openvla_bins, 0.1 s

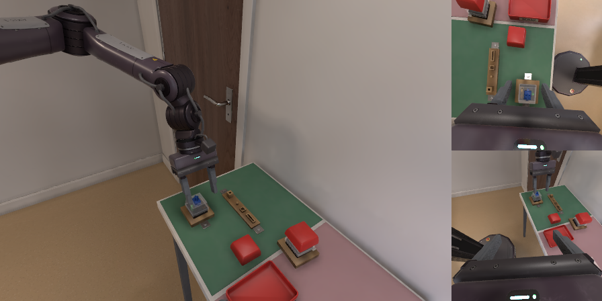R -59 203 247, -18 12 98, 95 -25 21, 110. L -63 113 592, 17 94 30, -84 30 -45, 62. Camera 529, 2 -83 -56

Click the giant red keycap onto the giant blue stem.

129 128 128 128 128 128 255 141 135 119 129 129 129 161
